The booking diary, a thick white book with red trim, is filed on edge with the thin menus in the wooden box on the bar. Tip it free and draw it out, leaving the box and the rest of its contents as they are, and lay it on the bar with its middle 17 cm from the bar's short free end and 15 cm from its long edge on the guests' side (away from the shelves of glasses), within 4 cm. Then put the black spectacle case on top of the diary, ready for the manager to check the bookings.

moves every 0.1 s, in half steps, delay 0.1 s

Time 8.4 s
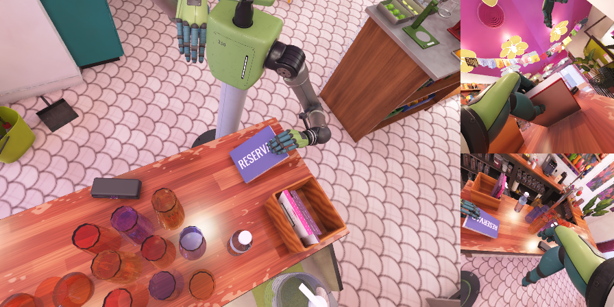C563 R492627395501600500501500400096t515488623i521606624m504606625r487607622l472604602e432618467 L561706361415541467539591515016t515471624i520440626m504440625r488440621l473438609e634755443

L517538511498500506500m501508497r501503499l500501500
L517540511499500504500e478514536
L518540509499502504500
L518538509499502504500t501468488i500519493m500505498r500501500
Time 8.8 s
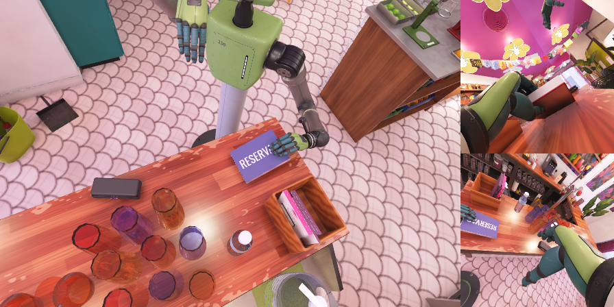C563 R492627395501600500501500400096t515488623i521606624m504606625r487607622l472604602e432618467 L564714363414537466535593512016t515473625i520442626m504442624r488442620l473439609e627760451

L518534509499500504500
L512528507
L507518503
L506510502
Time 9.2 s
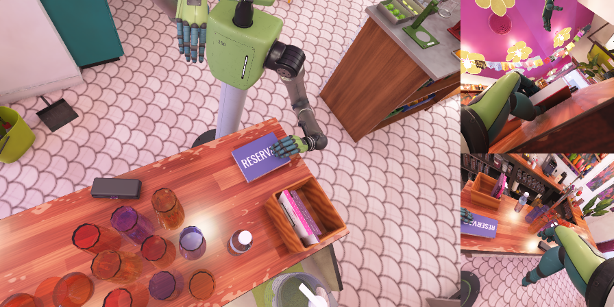C563 R492627395501600500501500400096t515488623i521606624m504606625r487607622l472604602e432618467 L567720365412533465531594511017t515473625i523442626m504441624r488442621l473439609e621763457

hold
L502502501
hold
R498502499 Lt501475492i497515494m500504499r500501500
R492510493 L500502500504500491500t500491498i499505498m500501499
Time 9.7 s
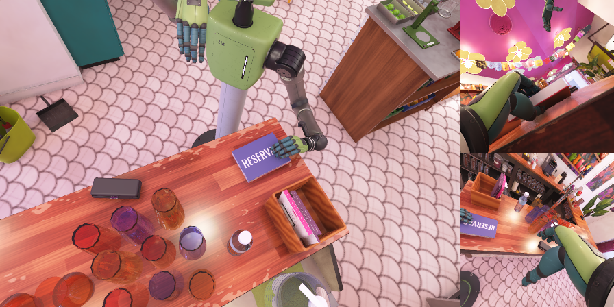C563 R492627395501600500501500400096t515488623i521606624m504606625r487607622l472604602e432618467 L568721365412532465531595511017t515473625i523441626m504441624r488441621l473439609e621763458

R484520481 L498502499505498487500t500501500i501500500m500499500r500499500l500499500
R472536466498500499500 L499500497508498479500t500501500i501499500m500499500r500499500l500498500
R459554455 L497498497512496475500t500501500i501499500m500498500r500498500l500497500
R450562447497502501500 L496496499513494471500t500502500i500499500m500498500r500497500l500497500
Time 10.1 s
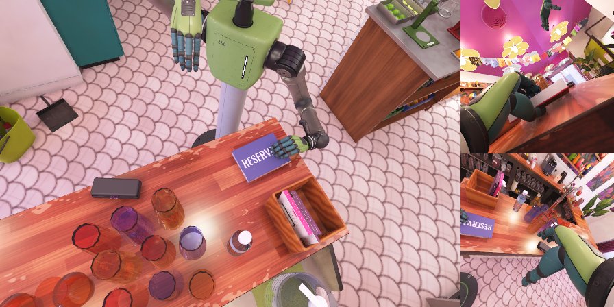C563 R488633390501600499501499400096t515488623i521606624m504606625r487607622l472604602e430621466 L568721365416542466539591515023t515476625i523437627m504438625r488440621l473438609e625761457

R448564444 L496496499514494469500t500504500i500496499m500496500r500495500l500494500e577444489
R450564445496500500500 L502496501517496468500t500506499i500488499m500490500r500488500l500490500
R448566444e469536491 L507496503517494468500t500511499i499486498m500485500r500482499l500488500
R447564443 L514494508513494473500t500518498i499481497m500479499r500485500l500485500
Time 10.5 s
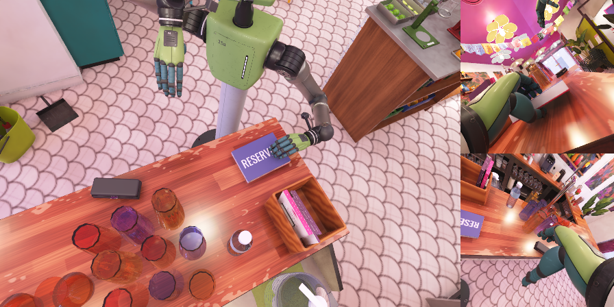C563 R477648378501600497501497400096t515488623i521606624m504606625r487607622l472604602e422630462 L568721365429563468557578526036t515480624i523428626m504430625r488430621l473429609e640750455

R448564444496502499500 L522494510510496478500t500525498i497483498m500481500r500482500l500482499
R449566442496502500500 L527494513508498486500t500530498i498484500m500483500r500483501l500482498
R448564444 L530492516505498493500t501535495i499486501m500485500r500485500l499484496
R450564445497500501500 L531482514501500496500t502534494i500494502m500490501r500489500l499489496
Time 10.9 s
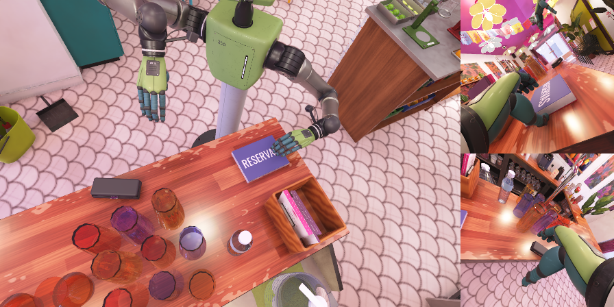C563 R465662366501600495500495400096t515488623i521606624m504606625r487607622l472604602e417638459 L573719367439573470566568532073t516494624i521406625m504406625r488407622l473407608e648741454

R449566442496500500500 L527472513t501531492i500497501r500493500
R449566442e489536485 L521452508t500522491i500498500m500499500
R448566444496502499500 L515432501t498503498
R450564445 L515422489500500500500t498487506
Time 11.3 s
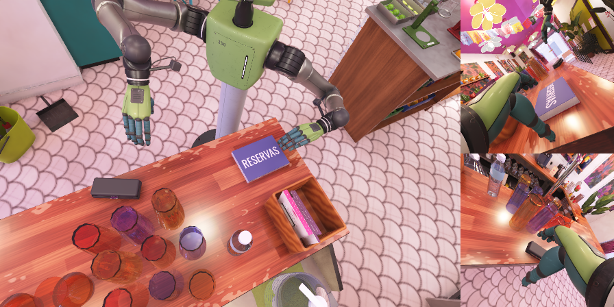C563 R454676354500600493500493400096t515488623i521606624m504606625r487607622l472604602e414646455 L578711370440575471567567532096t517526617i521400626m504399625r488398622l472399604e650739455

R450566445497502501500 L517420472503500499500t499483507e533452440
R448566444496500500500 L523426457503500497500t500486506e534440432
R448564444496500500500 L529430447502500494500e529438430
R448564444 L532432444502500494500t500497501e524438432
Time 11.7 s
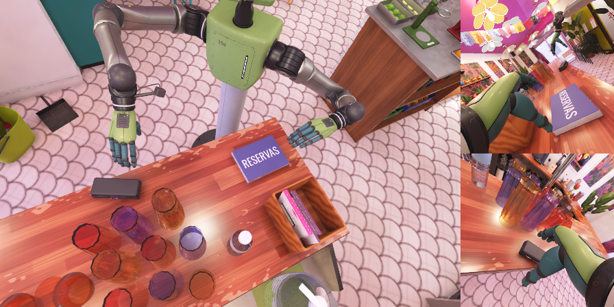C563 R443691342501600491499491400096t515488623i521606624m504606625r487607622l472604602e413655450 L583695363442576472569564534096t515509624i521399625m504399625r488398622l472399604e657729442

R452564445496502500500 L534432444502500494500e518436436
R455558451 L532436444502500494500e513436438
R456556453 L531434441502500494500e509432442
R463550456 L530438443502500494500
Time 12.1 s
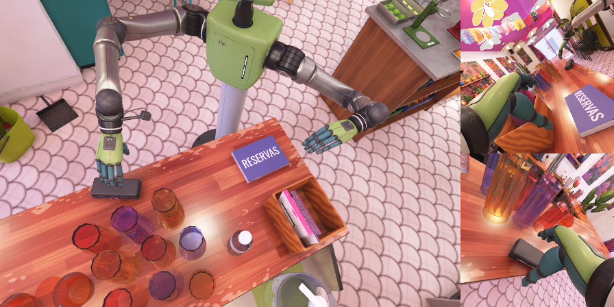C563 R432704330500599489498489401096t515488623i521606624m504606625r487607622l472604602e414664443 L590680351445580474572561535094t515507624i521399625m504399625r488398622l472399604e661715427

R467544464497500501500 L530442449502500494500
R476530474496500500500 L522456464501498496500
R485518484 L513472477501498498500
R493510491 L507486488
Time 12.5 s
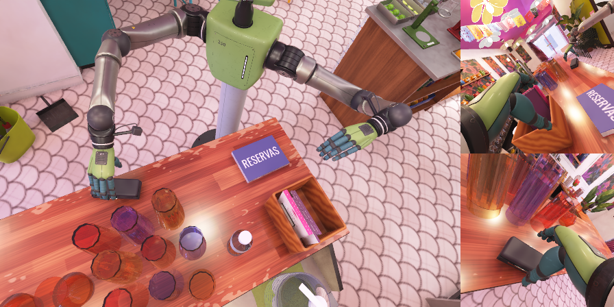C563 R426712323500599488498488401096t515488623i521606624m504606625r487607622l472604602e418671437 L595669341448582475573558536094t515508624i521399625m504399625r488398622l472399604e661702417

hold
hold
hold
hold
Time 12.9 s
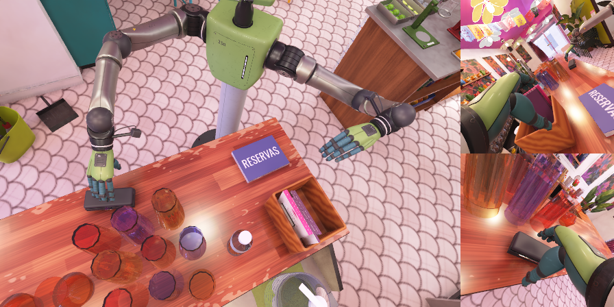C563 R425713322500599488498488401096t515488623i521606624m504606625r487607622l472604602e418672437 L596668340448582475574557536094t515508624i521399625m504399625r488398622l472399604e661700416

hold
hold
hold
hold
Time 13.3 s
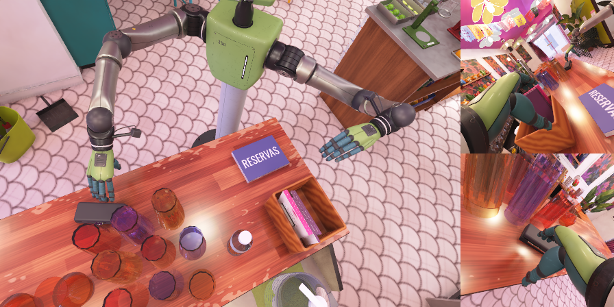C563 R425713322500599488498488401096t515488623i521606624m504606625r487607622l472604602e418672437 L596668340448582475573557536094t515508624i521399625m504399625r488398622l472399604e661700416

R496498494500502504500t500501500r500497500l500498501
R489498485500504511500t500506502i500497501m500498500
R482498469497506520500t500502501i500498501r500498500l500499501
R474498460496508528500m500497500
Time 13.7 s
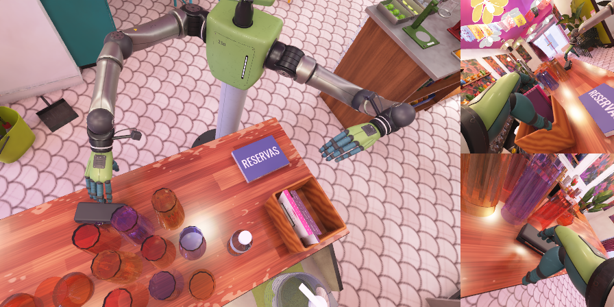C563 R423713320494599487497487401096t515491624i521604625m504605625r488604622l472602603e420671435 L596668340448582475573557536094t515508624i521399625m504399625r488398622l472399604e661700416

R468500454496510533500
R467500451497510535500m500499500
R467500451495510535500
R470502454496510533500
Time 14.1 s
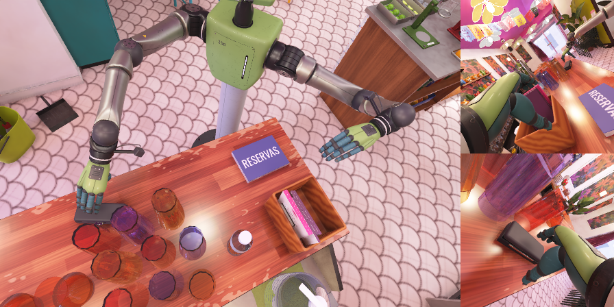C563 R415712310470594486494484402096t515491624i521602625m504603625r488604622l472602604e430671427 L596668340448582475574557536094t515508624i521399625m504399625r488398622l472399604e661700416

R478506468497508525500e566506461
R487502478498504516500e552494475
R491492490496502509500e528492489
hold
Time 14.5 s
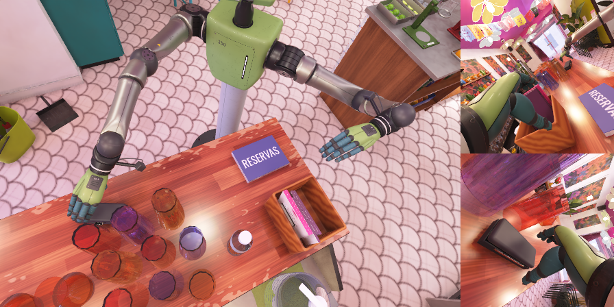C563 R410712304455588486492481402096t515490624i521602625m504603625r488604622l472602604e444672419 L596668340448582475574557536094t515508624i521399625m504399625r488398622l472399604e661700416

hold
hold
hold
R497508497498500499500
R494516493496500499500
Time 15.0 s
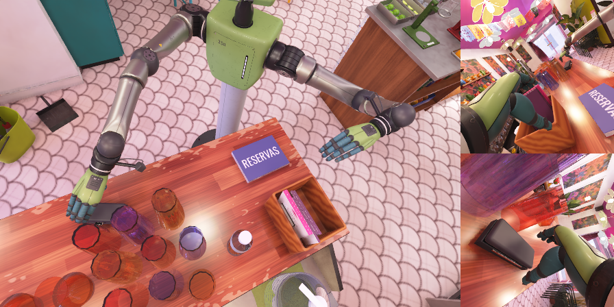C563 R410712304454588486492480402096t515490624i521602625m504603625r488604622l472602604e445672418 L596668340448582475573557536094t515508624i521399625m504399625r488398622l472399604e661700416

R493526491494500498500
R493532491493500497500
R494538493494502498500
R494536498496502499500
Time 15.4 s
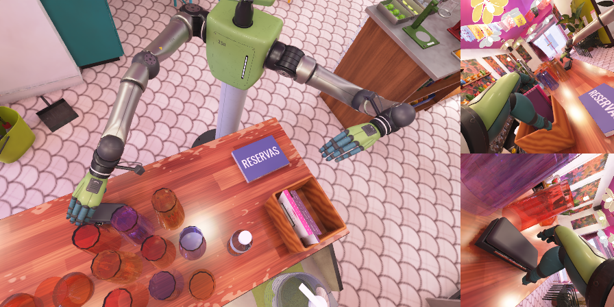C563 R409717302456588482491476403096t515490624i521602625m504603625r488604622l472602604e445676418 L596668340448582475573557536094t515508624i521399625m504399625r488398622l472399604e661700416

R498530499
R499524504501500498500
R501514509503502497500
R501508515505504498500
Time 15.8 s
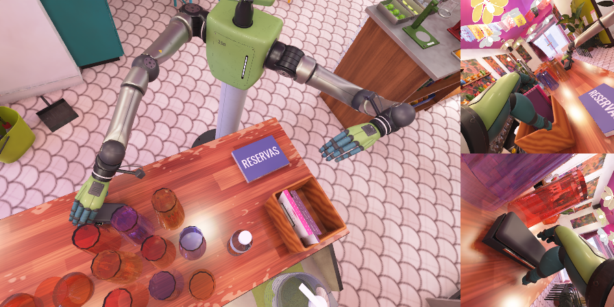C563 R408724302456588482490475404096t515490624i521602625m504603625r488604622l472602604e444679418 L596668340448582475573557536094t515508624i521399625m504399625r488398622l472399604e661700416

R503504520508504495500
R505504526510504491500
R506504528509504488500
R505502527508504490500
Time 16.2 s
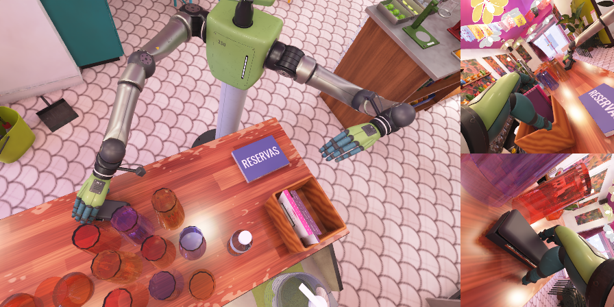C563 R409725306460591488486481403096t515490624i521603625m504603625r488604622l472602604e440675420 L596668340448582475573558536094t515508624i521399625m504399625r488398622l472399604e661700416

R505502521507504492500
R504502512504502495500
hold
R499500504501500498500
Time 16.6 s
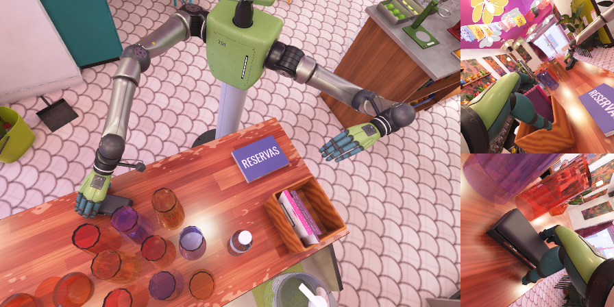C563 R410726311465593493483486402096t515490624i521603625m504603625r488604622l472602604e436672422 L596668340448582475573558536094t515508624i521399625m504399625r488398622l472399604e661700416

hold
hold
hold
R505502498t500505501i500499500m500497500r500497500l500497501
R508502495t500510501i500493500m500492500r500492500l500493503
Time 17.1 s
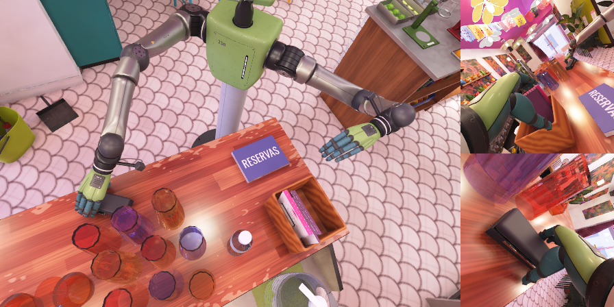C563 R410726312466594493483487402096t515490624i521603625m504603625r488604622l472602604e436672423 L596668340448582475573557536094t515508624i521399625m504399625r488398622l472399604e661700416

R514504492t500513500i500495500m500488500r500488500l500489505
R516504491t500511500i500504499m500488500r500488500l500488503
R514502492t500509500i500508499m500488500r500488500l500487501
R509500493t500511500m500488500r500488500l500489500
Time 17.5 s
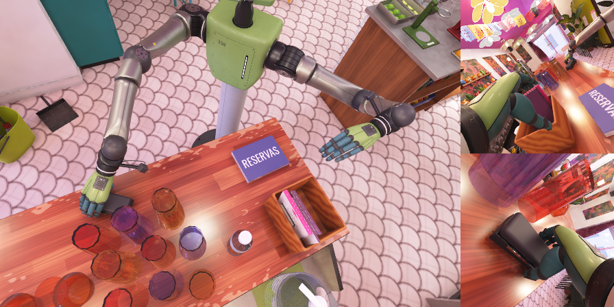C563 R413726310466594493483487402077t515503625i521598626m504592625r488592622l473589609e438673421 L596668340448582475573557536094t515508624i521399625m504399625r488398622l472399604e661700416

Rt500502500m500488500r500488500l500497499
Rt500504500i500496501m500501500r500504500l500508500
R500500500t500517499i500490503m500500499r500507500l500512499
Rt501530496i500484503m500498499
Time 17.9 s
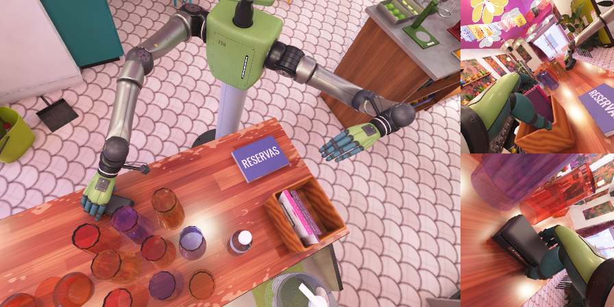C563 R414726309466594493483487402072t516506625i521603625m504582626r487582622l473582609e440674420 L596668340448582475573557536094t515508624i521399625m504399625r488398622l472399604e661700416

Rt501529495i500485502m500491498r500502500
Rt501528495i500484502m500486498r500496500l500500501
Ri499484501m500485498r500496500l500497501
R500500500
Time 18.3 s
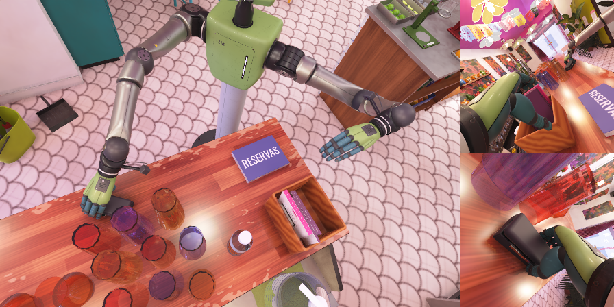C563 R414727309466594493483487402064t515512625i521596626m504586625r487588622l472591609e440674420 L596668340448582475573557536094t515508624i521399625m504399625r488398622l472399604e661700416

Rt501529494i500486501r500497500
R499498502
R500490504
R503478510
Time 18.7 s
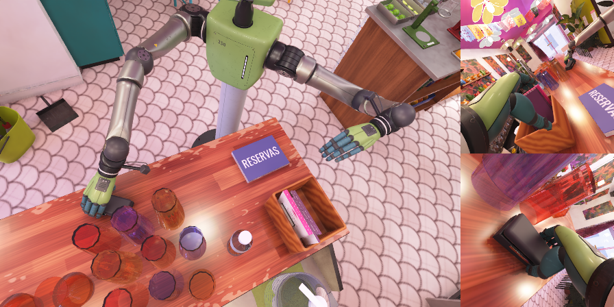C563 R414726309466594493483487402063t515512625i521594626m504585625r487587622l473588609e439674421 L596668340448582475573557536094t515508624i521399625m504399625r488398622l472399604e661700416

R511466521500498500500
R523456536500494500500e455450539
R531454553500492500500e446442552
R541456561500488500500
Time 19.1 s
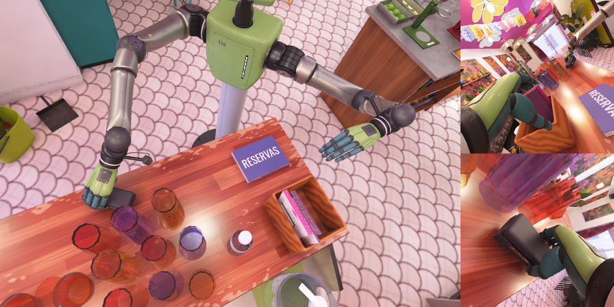C563 R418719315466594492486486402063t515512625i521594626m504585625r487587622l473588609e433666426 L596668340448582475573558536094t515508624i521399625m504399625r488398622l472399604e661700416

R554462561500486500500
R565470559500486500500
R580480554502484501500
R589488547503482499500
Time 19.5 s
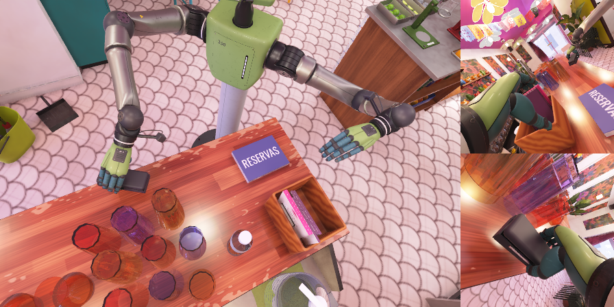C563 R430711328466593488496486401063t515512625i521594626m504585625r487587622l473588609e425653437 L596668340448582475573558536094t515508624i521399625m504399625r488398622l472399604e661700416

R598490546503480499500
R599490544500480500500
R601492543501482498500
R601494543501482498500e515472506
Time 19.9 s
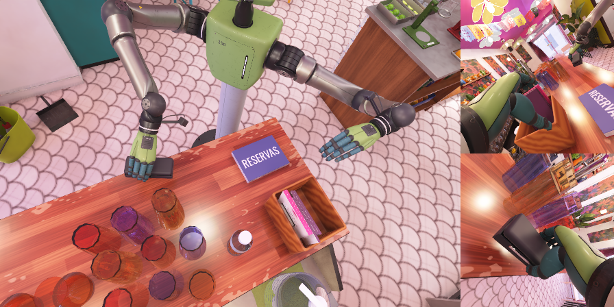C563 R451709338468593484510486402063t515512625i521594626m504585625r487586622l473588609e424647442 L596668340448582475573557536094t515508624i521399625m504399625r488398622l472399604e661700416

R600494542500482500500
R599494538502482501500
R600498529503484499500
R602502524501486498500
